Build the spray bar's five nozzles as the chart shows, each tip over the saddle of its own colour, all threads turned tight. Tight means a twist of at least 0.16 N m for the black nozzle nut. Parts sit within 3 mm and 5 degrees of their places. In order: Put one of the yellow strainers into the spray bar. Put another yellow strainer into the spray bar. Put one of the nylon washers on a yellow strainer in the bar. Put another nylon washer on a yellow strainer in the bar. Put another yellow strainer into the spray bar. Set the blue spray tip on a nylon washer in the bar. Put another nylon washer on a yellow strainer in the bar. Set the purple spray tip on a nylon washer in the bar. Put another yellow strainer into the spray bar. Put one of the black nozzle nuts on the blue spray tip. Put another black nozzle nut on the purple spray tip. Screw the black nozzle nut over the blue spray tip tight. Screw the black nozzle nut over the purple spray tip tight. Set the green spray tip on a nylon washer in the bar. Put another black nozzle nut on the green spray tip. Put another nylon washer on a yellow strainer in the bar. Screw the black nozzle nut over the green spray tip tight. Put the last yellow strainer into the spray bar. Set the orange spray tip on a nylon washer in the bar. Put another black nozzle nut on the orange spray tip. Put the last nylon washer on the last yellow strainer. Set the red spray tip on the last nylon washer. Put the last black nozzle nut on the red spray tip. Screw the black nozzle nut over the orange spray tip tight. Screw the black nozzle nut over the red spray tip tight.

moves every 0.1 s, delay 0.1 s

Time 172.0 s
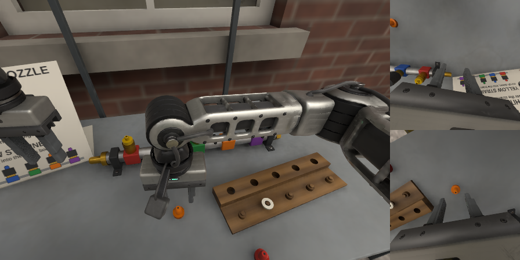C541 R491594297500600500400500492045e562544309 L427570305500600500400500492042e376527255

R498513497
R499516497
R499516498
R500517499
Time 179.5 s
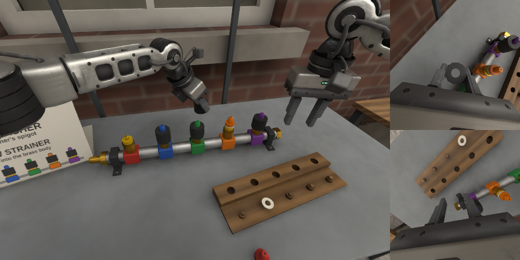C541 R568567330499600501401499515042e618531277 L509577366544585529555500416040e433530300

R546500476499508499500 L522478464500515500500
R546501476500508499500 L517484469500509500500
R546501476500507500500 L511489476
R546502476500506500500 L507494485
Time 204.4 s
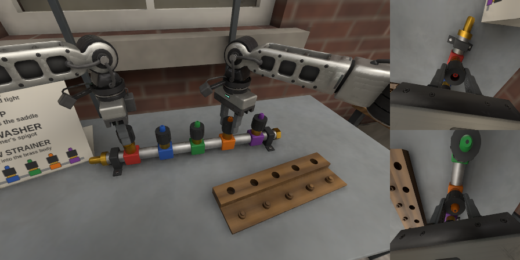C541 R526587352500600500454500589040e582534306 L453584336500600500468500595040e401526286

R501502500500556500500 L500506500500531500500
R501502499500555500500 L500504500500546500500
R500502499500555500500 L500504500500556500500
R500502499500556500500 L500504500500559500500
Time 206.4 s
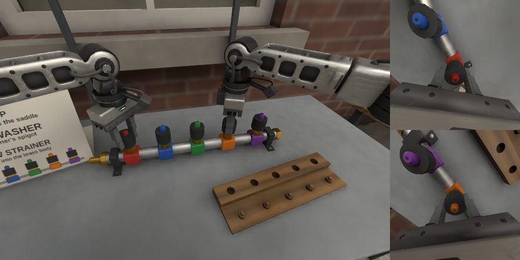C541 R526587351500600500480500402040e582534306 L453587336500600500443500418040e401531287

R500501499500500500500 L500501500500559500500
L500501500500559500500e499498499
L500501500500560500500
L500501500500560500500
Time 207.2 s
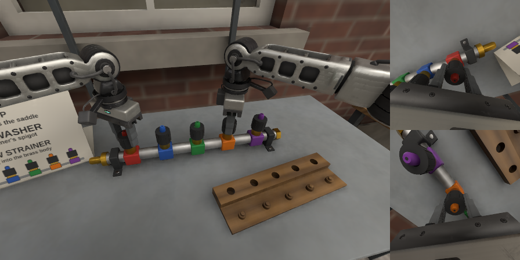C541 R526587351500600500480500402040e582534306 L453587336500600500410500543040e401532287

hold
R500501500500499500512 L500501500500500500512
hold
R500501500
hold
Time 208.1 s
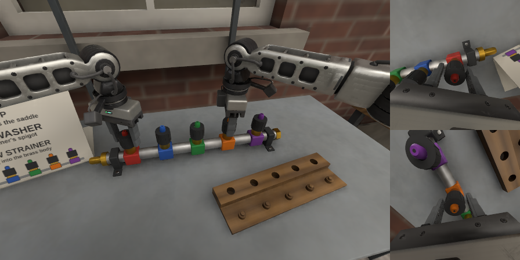C541 R526588351500600500504500400052e582534306 L453587336500600500402500520052e401532287

R500499500500442500500 L500499500500443500500e499496499
R500499500500442500500 L500499500500443500500
R500500500500443500500 L500500500500443500500
R500501500500443500500 L500501500500443500500
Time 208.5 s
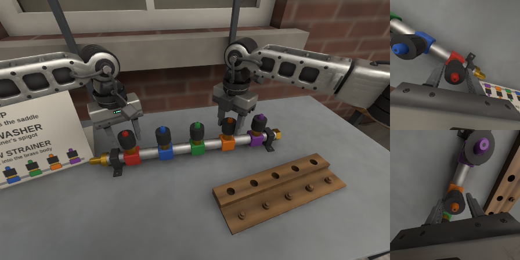C541 R526588351500600500584500446052e582535306 L453587336500600500426500432052e400532287

R500500500500442500500 L500500500500443500500
R500500500500442500500 L500500500500443500500e501496500
R500500500500443500500e500501500 L500500500500443500500
R500500500500443501500 L501499500500443500500
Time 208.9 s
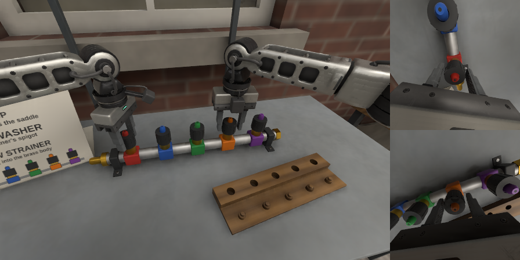C541 R526586351500600500596500528052e582534306 L453586336500600500502500400052e401529287

R499499500500442501500 L500499500500443500500
R500501500500442500500 L500501500500443500500
R500500500500443500500 L500500501500442500500
R500500500500443500500 L500500500500442500500
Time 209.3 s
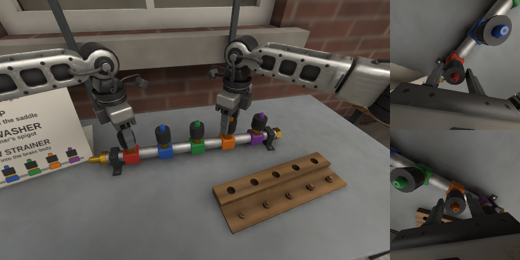C541 R526586351500600500551500586052e582534305 L453586336500600500569500428052e401529286

R500500500500442500500 L500500500500443500500
R500500500500442500500 L500500500500443500500
R500500500500443500500 L500500500500443500500
R500500500500443500500 L500500500500443501500
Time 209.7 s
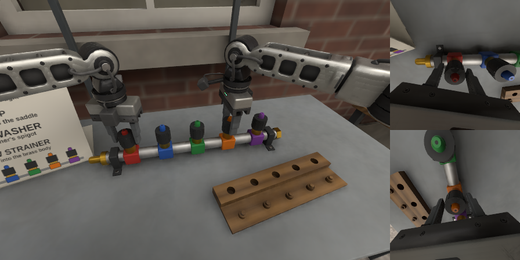C541 R526586351500600500468500595052e582534306 L453586336501600500600499505052e401529286

R500500500500442500500 L500500500500443500500
R500500500500442500500 L500500500500443500500e501495500
R500500500500455500500e500498500 L500500500500443500500
R500500500500478500500 L500500500500443500500
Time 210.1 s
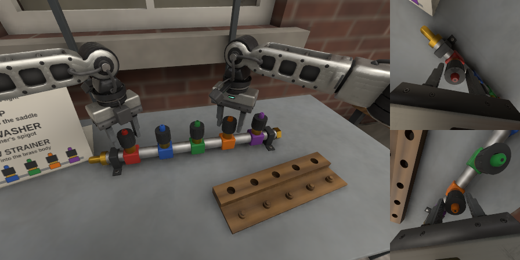C541 R526586351500600500408500538052e582534306 L453586336500600500562500578052e401528286

L500500499500455500500
R500501500 L500501500500478500500
L500500500
hold
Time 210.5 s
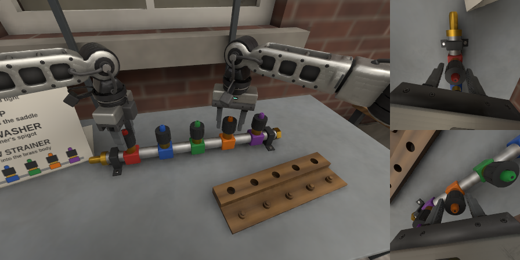C541 R526587351500600500402500520052e582534306 L453587336500600500505500600052e401527286

hold
R500500500500500500483 L500500500500500500483
hold
hold
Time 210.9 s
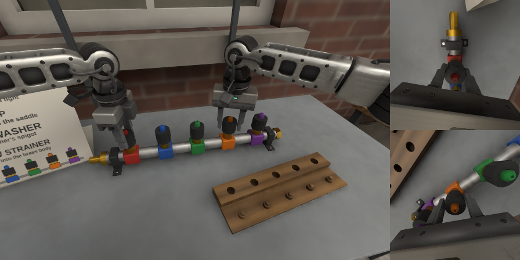C541 R526587351500600500402500520040e582534305 L453586336500600500505500600040e401527286

hold
R500500500500513500500 L500500500499513500494
R500500500500536500494 L500500500499535500500
R500500500500552500500 L500500500500551500500
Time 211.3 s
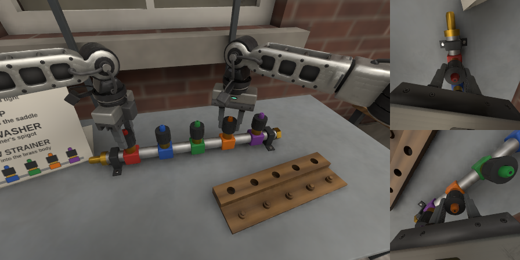C541 R526587351500600500406500534040e582534306 L453586336500600500519500598040e401527286

R500500500500556500500 L500500500500557500500
R500500500500557500500 L500500500500558500500
R500500500500558500500 L500500500500557500500
R500500500500558500500 L500500500500557500500
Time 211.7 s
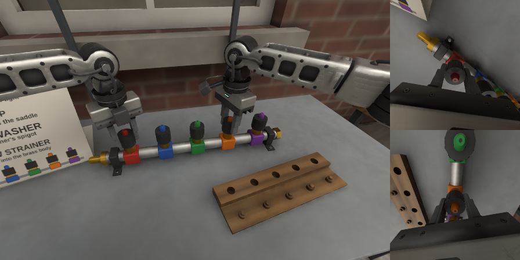C541 R526587351500600500462500592040e582534306 L453587336500600500586500551040e401528286

R500500500500558500500e502497500 L500500500500558500500
R500500499500558500500 L500500500500558500500
R500500499500557500500 L500500500500557500500
R500500499500557500500 L500500500500557500500
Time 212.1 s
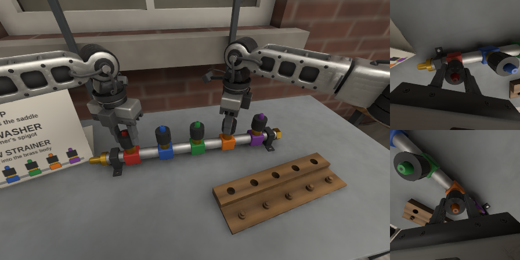C541 R526587351500600500554500584040e582534305 L453587336500600500591500459040e400530286

R500500499500558500500 L500500500500557500500
R500500499500558500500 L500500500500558500500
R500500499500557500500 L500500500500558500500e501497500
R500500499500557500500e501499500 L500500500500557500500
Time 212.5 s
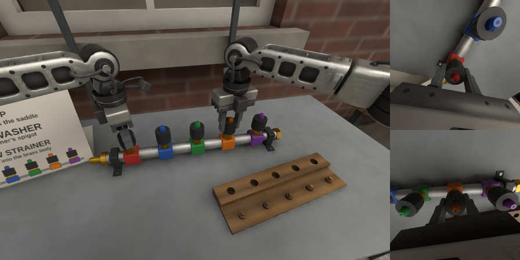C541 R526587352500600500599500514040e582534306 L453586336500600500529500404040e401530286

R500500499500558500500 L501500500500557500500
R500500499500558500500 L501500500501558500500
R500500499500558500500 L501500500500558500500
R500499499500557500500 L501500500500557500500
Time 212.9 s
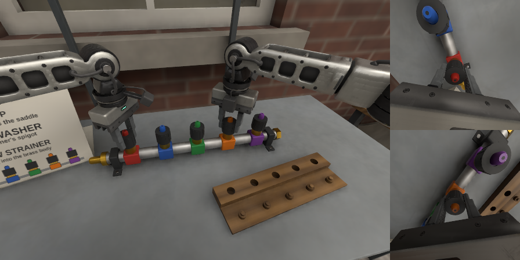C541 R526587351500600500582500442040e582534305 L453587336500600500456500410040e401530287

R500499499500557500500 L500500500500557500500
R500499499500558500500 L500500499500558500500
R500499499500558500500 L500500499500558499500
R500499499500545500500 L500500499500557500500
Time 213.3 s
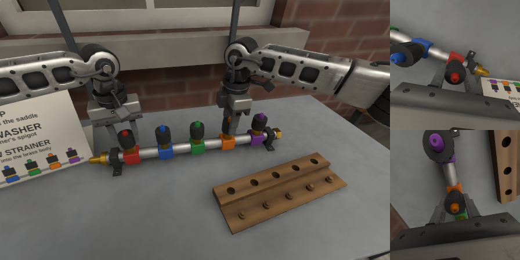C541 R526587351500600500499500400040e582535305 L453587336500600500401500484040e401531286

R500499499500522500500e501497500 L500500499500557500500
L500499499500545500500
L500499499500522500500
L500499499500506500500
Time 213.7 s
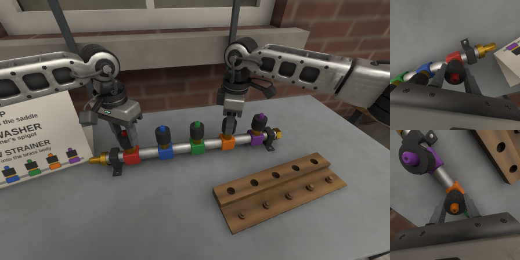C541 R526587351500600500480500402040e582534305 L453587336500600500410500543040e401532286

hold
hold
R500499499500500500512 L500499499500500500512
hold
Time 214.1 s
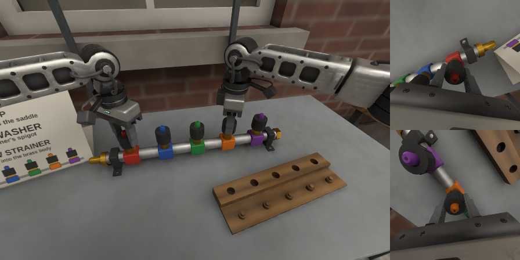C541 R526587351500600500480500402041e582534305 L453587336500600500411500545040e401532286

hold
hold
R500501501500487500500 L500501501500487500500
R500500501500464500500 L500500500500464500500
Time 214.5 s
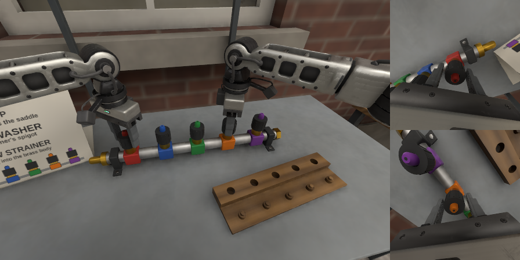C541 R526587351500600500487500401052e582534305 L453587336500600500408500538052e401532287

R500500500500448500500 L500500500500449500500
R500500500500443500500 L500500500500444500500
R500500500500443500500 L500500500500443500500e499497499
R500500500500443500500 L500500500500443500500
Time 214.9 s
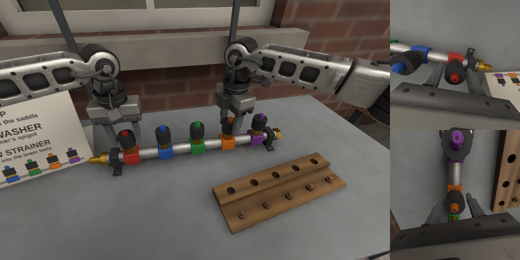C541 R526587351500600500563500422052e582534305 L453587336500600500408500461052e401532287

R500500500500442500500 L500500500500443500500
R500500500500442500500 L500501500500442500500
R500500500500443500500 L500500500500442500500
R500500500500443500500 L500500500500443500500e500495499
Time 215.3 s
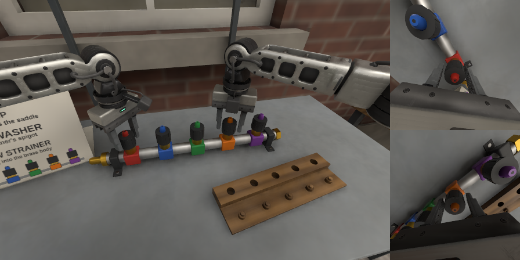C541 R526588351500600500600500496052e582535306 L453588336500600500470499405052e401532287

R500500500500442500500e500500500 L500500500500443500500
R500499500500442500500 L500499501501443500500
R499499500501443501500 L500499500501443500500
R500502500500443500500 L500501499500443500500
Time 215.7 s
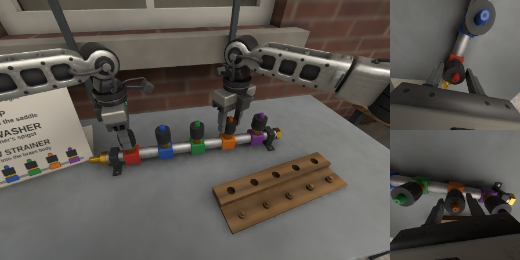C541 R526586351500600500576500565052e582534306 L453587336500600500542500409052e401529287

R500501500500442500500 L500500500500443500500
R500500500500442500500 L500500500500443500500
R500500500500443500500 L500500500500443500500
R500500500500443500500 L500500500500443500500
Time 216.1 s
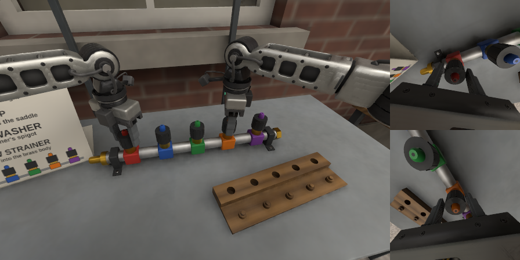C541 R526587351500600500500500600052e582534306 L453587336500600500596500472052e401529286

R500500500500442500500 L500500500500443500500
R500499500500442500500 L500500500500443500500
R500500500500443500500 L500500500500443500500
R500500500500443500500 L500500501500443500500
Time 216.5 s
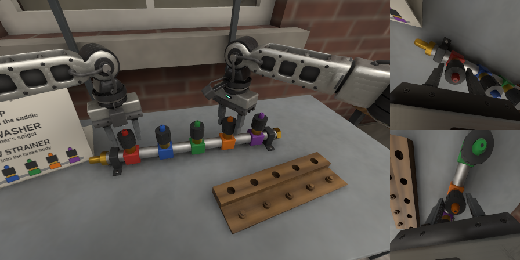C541 R526587351500600500425500566052e582534306 L453587336500600500585500553052e401529286

R500500500500455500500 L500500500500443500500
R500500500500478500500 L500500500500443500500e501494500
R500500500500494500500e500498501 L500500500500455500500
L500499500500478500500
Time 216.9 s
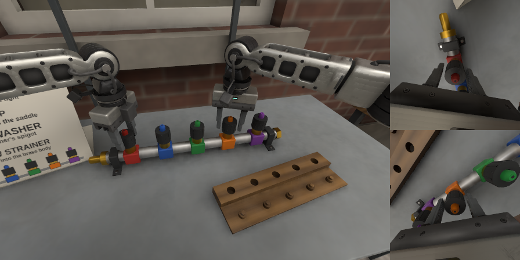C541 R526587351500600500402500520052e582534306 L453587336500600500512500599052e401527286

L500500500500494500500
hold
hold
R500500500500500500483 L500500500500501500483
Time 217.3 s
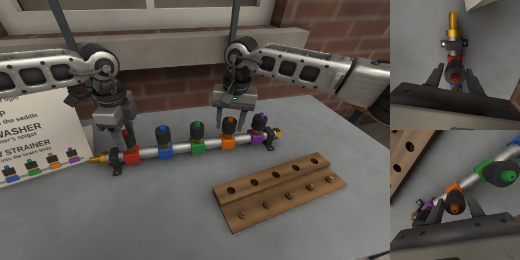C541 R526587351500600500402500520052e582534305 L453587336500600500506500600052e401527286

hold
hold
hold
R500500500500513500500 L500500500500512500500
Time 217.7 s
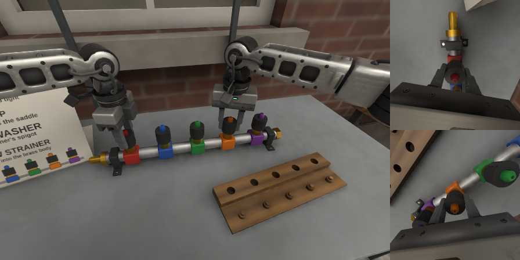C541 R526587351500600500402500520040e582534306 L453587336500600500507500600040e401527286

R500500500500536500494 L500500500500535500494
R500500500500552500500 L500500500500551500500
R500500500500557500500 L500500500500556500500
R501500500500557500500 L500500499500557500500
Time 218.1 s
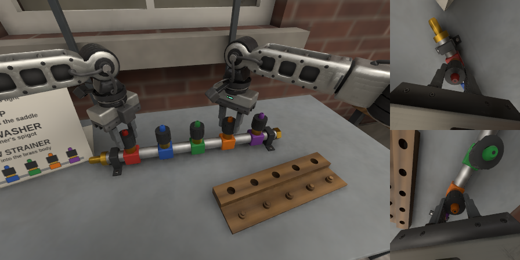C541 R526587351500600500427500569040e582534305 L453587336500600500558500582040e401528286

R501500500500557500500 L500500499500558500500
R501500500500558500500 L500500499500558500500
R501500500500558500500e501497500 L500500499500557500500
R501500499500558500500 L500500499500557500500
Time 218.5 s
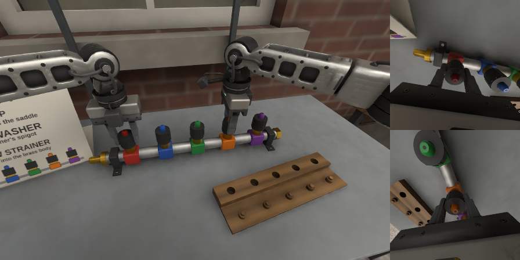C541 R526587351500600500504500600040e582535305 L453587336500600500600500510040e401529286

R501500499500558500500 L500500499500557500500
R501500499500558500500 L500500499500557500500
R501500499500558500500 L500500500500557500500
R501500499500557500500 L500500500500557500500
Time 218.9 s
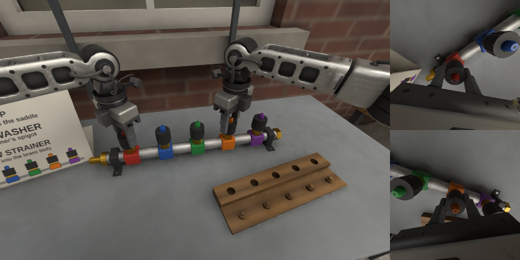C541 R526587352500600500585500553040e582535305 L453587336500600500566500425040e401531286

R500500499500557500500 L500500500500557500500
R500500499500558500500 L500500500500557500500
R500500499500558500500 L500500500500558500500e499498499
R500500499500558500500 L500500500500558500500
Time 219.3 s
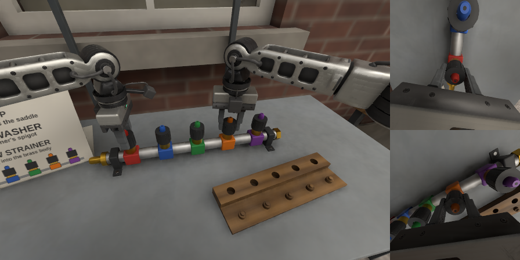C541 R526587352500600500598500481040e582535306 L453587336500600500498500400040e401531287

R500500499500557500500 L500500500500557500500
R500500499500557500500e502498500 L500500500500557500500
R500500499500558501500 L500500500500557500500
R500500499500558500500 L500499500500557500500
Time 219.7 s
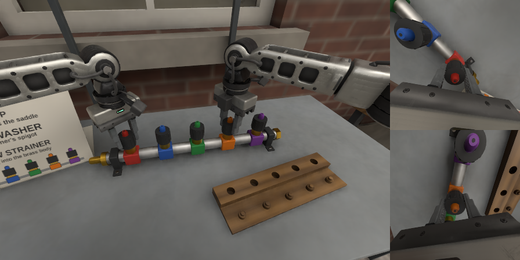C541 R526587352500600500551500414040e582534306 L453587336500600500423500436040e401531287

R499500499500558500500 L500499500500557500500
R499500499500545500500 L500499500500557500500
R499500499500522500500 L500499500500557500500e499497499
L500499500500545500500
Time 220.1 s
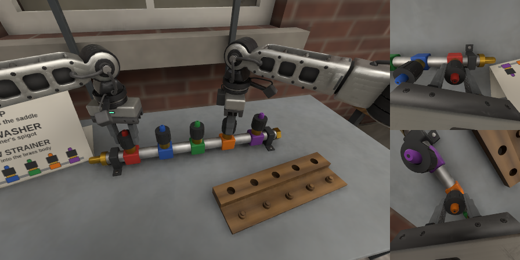C541 R526587351500600500481500402040e582535305 L453587336500600500401500515040e400532287

L500499500500522500500
L500499500500506500500
hold
hold
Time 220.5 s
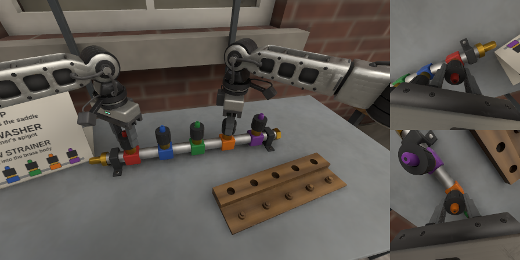C541 R526588351500600500479500402040e582535305 L453588336500600500410500544040e400532286

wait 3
L500498500
hold
hold
R499500500500499500512 L500498500500500500512
hold
hold
R501500500
R501500500500487500500 L500501499500487500500
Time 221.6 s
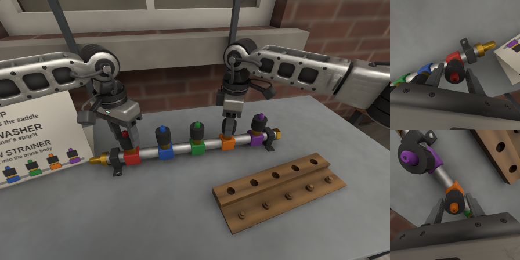C541 R526588351500600500480500402052e582535306 L453587336500600500410500544052e401532287

R500499500500465500500 L500501499500465500500
R500499500500449500500 L500501500500449500500
R500500500500444500500 L500500500500444500500
R500500500500443500500 L500500500500443500500
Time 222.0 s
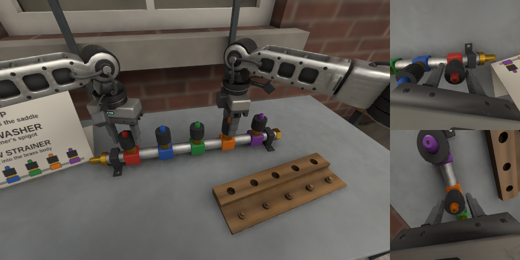C541 R526588351500600500534500406052e582535306 L453588336500600500400500491052e401532287

R500500500500443500500 L500500500500443500500e499497499
R500500500500443500500 L500500500500443500500
R500500500500443500500 L500500500500443500500
R500500500500443500500 L500501500500442500500
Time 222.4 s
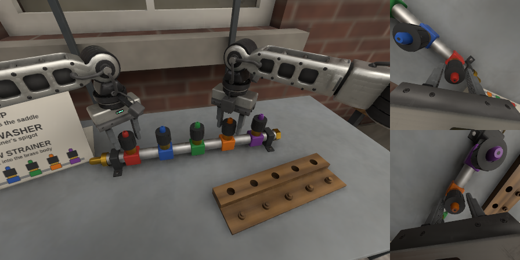C541 R526588351500600500589500454052e582535306 L453588336500600500433500426052e401532287

R500500500500443500500 L500500500500442500500
R500500500500443500500 L500500500500443500500e501495500
R500500500500443500500e501500500 L500500500500443500500
R500500500500442500500 L500499500500443500500
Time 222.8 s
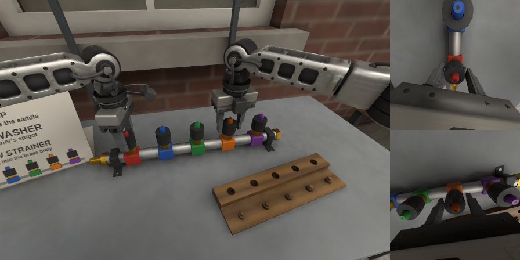C541 R526587351500600500589500546052e582534306 L453587336500600500522500403052e401529287

R500499500500442501500 L500499500500443500500
R500501500500443500500 L500501500500443500500
R500500501500443500500 L500500501500443500500
R500500500500443500500 L500500500500443500500
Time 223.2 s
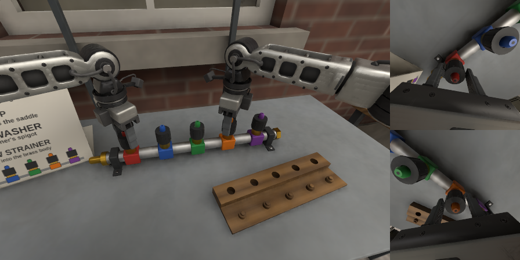C541 R526587351500600500534500594052e582534305 L453587336500600499582500443052e401529287

R500500500500443500500 L500500500500443500500
R500500500500443500500 L500500500500443500500
R500500500500443500500 L500500500500443501500
R500500500500443500500 L500500500500443501500
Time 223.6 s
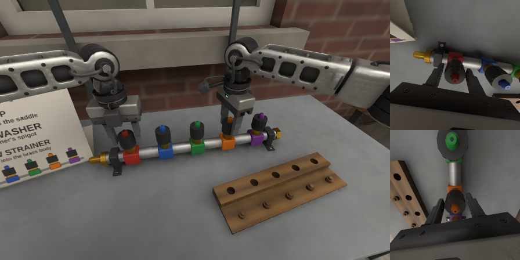C541 R526587351500600500452500588052e582535305 L453587336501600500597500525052e401529286

R500500500500443500500 L500500500500443500500
R500500500500443500500 L500500500500443500500
R500500500500443500500 L500500500500443500500e501494500
R500500500500455500500 L500500500500455500500
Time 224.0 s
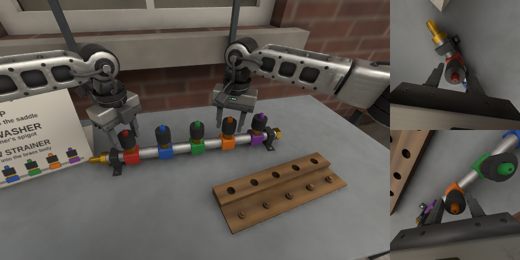C541 R526587351500600500402500522052e582535306 L453587336500600500546500589052e401529287

R500500500500478500500 L500499500500478500500
hold
hold
R500500500 L500500500500500500500
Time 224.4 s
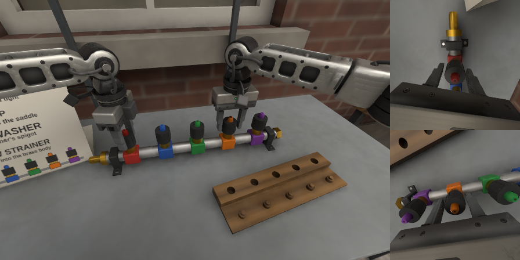C541 R526587351500600500402500481052e582535305 L453587336500600500507500600052e401527286

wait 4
L500501500
hold
hold
hold
R500500500500500500483 L500500500500500500483
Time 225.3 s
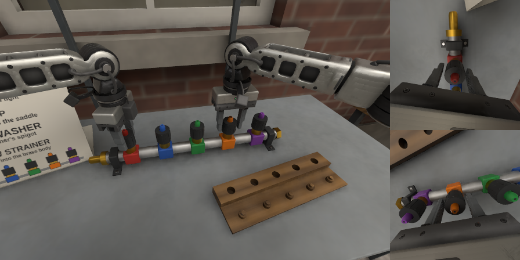C541 R526587351500600500402500481052e582535306 L453587336500600500506500600052e401527286

hold
hold
hold
R500500500500513500500 L500500500500513500494
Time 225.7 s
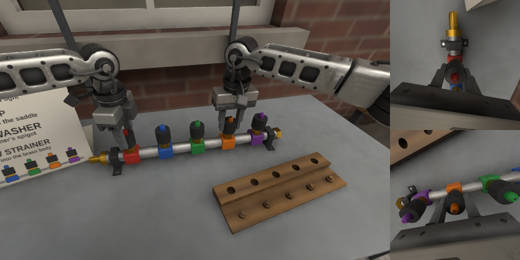C541 R526587351500600500402500481040e582535306 L453587336500600500506500600040e401527286

R500500500500536500494e501497500 L500500500500537500500
R500500500500553500500 L500500500500553500500
R500500500500558500500 L500500500500558500500
R500500500500559500500 L500500500500559500500
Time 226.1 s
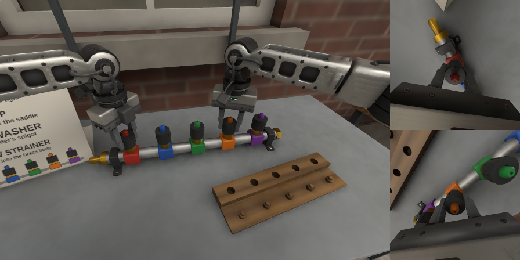C541 R526587351500600500407500537040e582534305 L453587336500600500559500581040e401528287

R500500500500559500500 L500500500500559500500
R501500500500559500500 L500500500500559500500
R501500500500559500500 L500500500500559500500
R501500500500559500500 L500500500500559500500
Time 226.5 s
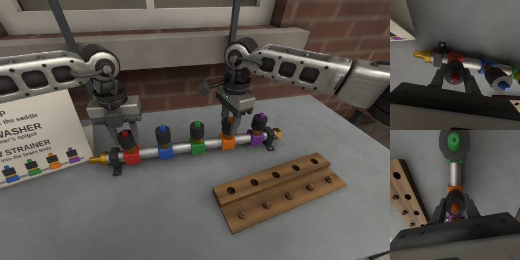C541 R526587351500600500479500598040e582535305 L453587336500600500600500495040e401530287

R501500500500559500500 L500500500500559500500
R501500499500559500500e501497500 L500500500500559500500
R501500499500559500500 L500500500500559500500
R501500499500559500500 L500500500500560500500
